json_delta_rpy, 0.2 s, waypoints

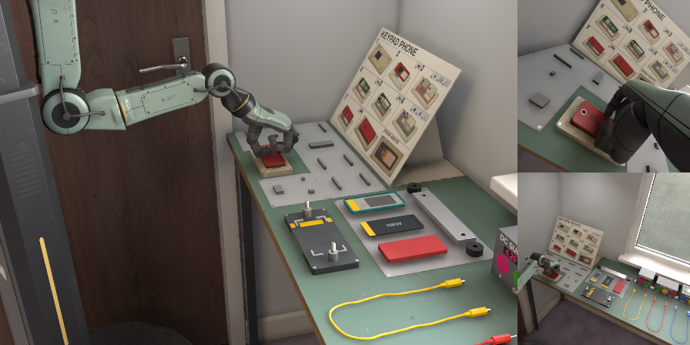R 479 -138 15, 4 -1 -100, 89 -46 4, 2, tips 22 42 122, 25 74 124, 8 52 83, -13 49 74. Camera -404 -1189 667, 55 70 -45, 77 -64 -4

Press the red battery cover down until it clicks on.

{"arm": {"position": {"x": -5.8, "y": 4.1, "z": -27.7}, "rotation": {"roll": 0.2, "pitch": 2.0, "yaw": 0.5}, "grip": 0.02, "thumb": {"thumb_x": 1.0, "thumb_y": -1.2, "thumb_z": 5.0}, "index": {"index_x": -0.5, "index_y": -0.4, "index_z": 4.0}, "middle": {"middle_x": 0.0, "middle_y": 0.0, "middle_z": -4.0}, "ring": {"ring_x": 0.0, "ring_y": 0.5, "ring_z": -3.0}}}
